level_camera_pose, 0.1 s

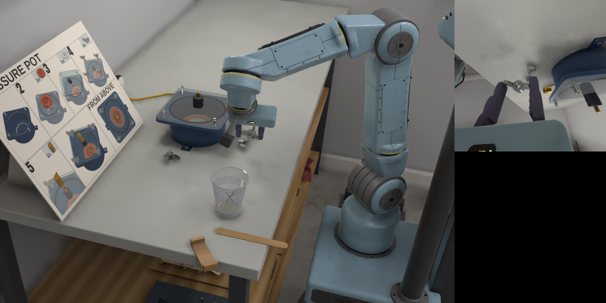R 53 657 1086, 4 93 37, -99 -1 14, 40. Camera 732, 2 55 84, 100 -3 0
R513664522504593537401499514040

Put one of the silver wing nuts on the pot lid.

R512660528500599517402497522031
